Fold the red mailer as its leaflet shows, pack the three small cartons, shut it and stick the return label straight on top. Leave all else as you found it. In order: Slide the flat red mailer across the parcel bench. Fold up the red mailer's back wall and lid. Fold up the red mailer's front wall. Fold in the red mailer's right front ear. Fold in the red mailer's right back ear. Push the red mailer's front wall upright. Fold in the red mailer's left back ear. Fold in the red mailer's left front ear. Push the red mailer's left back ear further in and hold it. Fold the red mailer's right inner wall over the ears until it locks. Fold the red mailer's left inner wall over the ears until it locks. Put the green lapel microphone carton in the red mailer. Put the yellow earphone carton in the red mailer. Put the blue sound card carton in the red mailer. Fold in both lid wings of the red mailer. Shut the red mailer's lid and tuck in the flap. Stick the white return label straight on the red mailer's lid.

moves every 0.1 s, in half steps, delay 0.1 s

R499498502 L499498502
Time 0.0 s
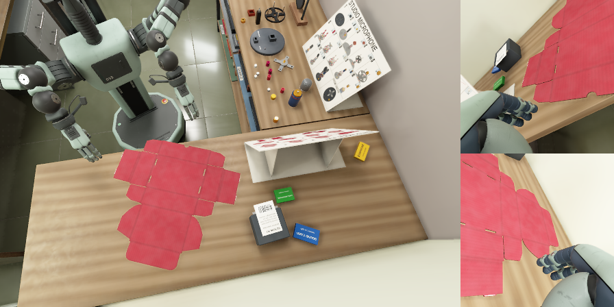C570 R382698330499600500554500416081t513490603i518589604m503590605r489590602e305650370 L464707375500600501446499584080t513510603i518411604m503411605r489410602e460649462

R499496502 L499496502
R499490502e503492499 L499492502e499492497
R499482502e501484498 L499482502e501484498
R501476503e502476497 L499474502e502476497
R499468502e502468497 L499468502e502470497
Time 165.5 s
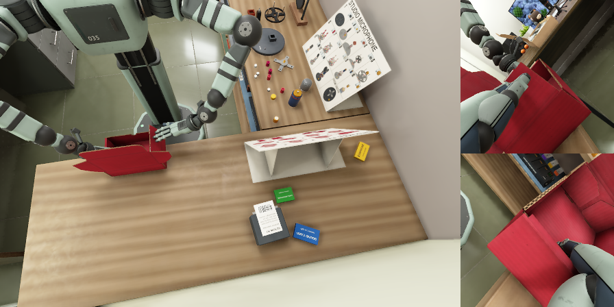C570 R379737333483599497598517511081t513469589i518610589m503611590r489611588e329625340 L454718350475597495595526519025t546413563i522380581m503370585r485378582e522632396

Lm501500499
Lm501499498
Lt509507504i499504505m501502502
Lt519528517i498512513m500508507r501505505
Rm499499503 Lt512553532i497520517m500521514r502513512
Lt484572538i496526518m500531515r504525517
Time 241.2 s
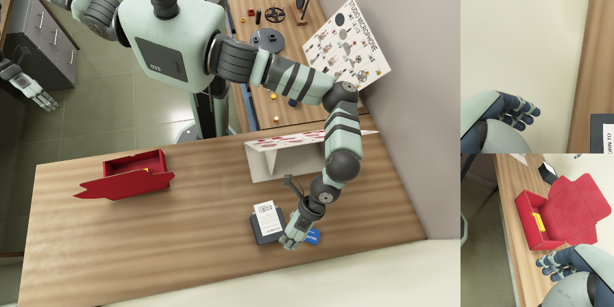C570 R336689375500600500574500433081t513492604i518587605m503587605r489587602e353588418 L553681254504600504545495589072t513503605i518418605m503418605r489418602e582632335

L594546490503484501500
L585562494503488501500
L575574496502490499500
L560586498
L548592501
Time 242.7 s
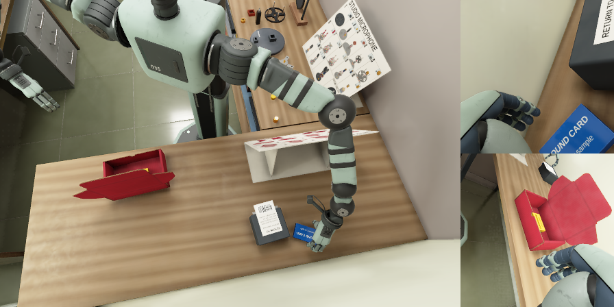C570 R336689375500600500574500433081t513492604i518587605m503587605r489587602e353588418 L583725252502600507532493595072t513503605i518418605m503418605r489418602e577630323

hold
L498498501
L496496502
hold
hold
hold
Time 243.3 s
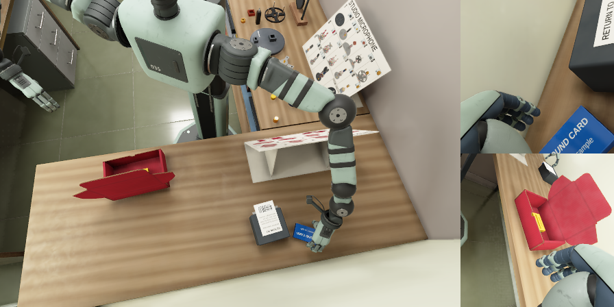C570 R336689375500600500574500433081t513492604i518587605m503587605r489587602e353588418 L583725252502600507532493595072t513503605i518418605m503418605r489418602e577630323

L498526505496500502500
L495552509492500501500
L495554509
L495542504
L497530503499500503500
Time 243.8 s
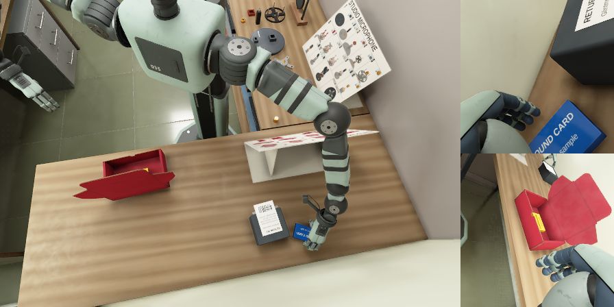C570 R336689375500600500574500433081t513492604i518587605m503587605r489587602e353588418 L582734253502600504532496595072t513503605i518418605m503418605r489418602e572634317

L499520503
hold
hold
hold
Lm501500501
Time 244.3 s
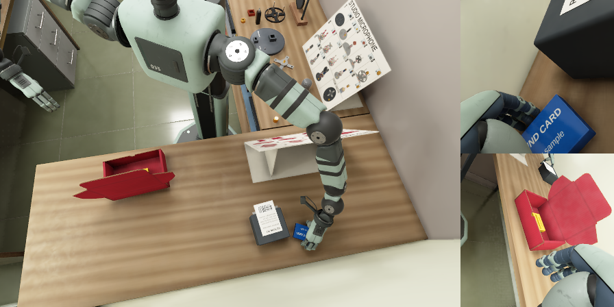C570 R336689375500600500574500433081t513492604i518587605m503587605r489587602e353588418 L582738253501600503532497595072t513503605i518418605m503419605r489418602e570637315

L501500502t500499500i500501500m501502501r500502500
Lt500496500i500504500m500505500r500505500
Li500504500m500505500r500505500
Lt500496500i500504500m500505500r500505500
Lt500496500i500504500m500505500r500505500
Lt500496500i500504500m500505500r500505500
Lt500496500i500504500m500505500r500505500
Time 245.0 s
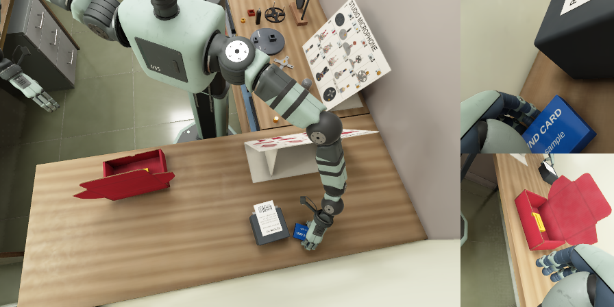C570 R335689375500600500574500433081t513492604i518587605m503587605r489587602e353588418 L582738252501600503532497595061t513497605i518424606m503423605r489425602e570637315

Lt500496500i500504500m500505501r500505500
Lt500496500i500504500m500505501r500505500
Lt500501500i500504500m500505500r500500501
Li500499500m500505500r500499500
Li500499500m500505500
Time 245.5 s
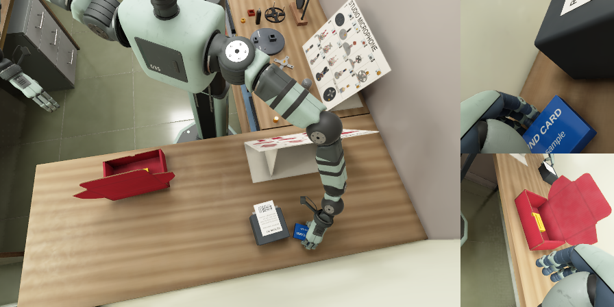C570 R335689375500600500574500433081t513492604i518587605m503587605r489587602e353588418 L582737252501600503532497595054t513495605i518428605m503428605r489429602e570637315

Lm500505500
Lt500498500i500501500m500501500
Lt500493500i500504500r500501500
Lt500488500i500506500m500502500
Lt500488500i500506500r500502500
Li500507499m500505499
Lt500489499
hold
Li500506500
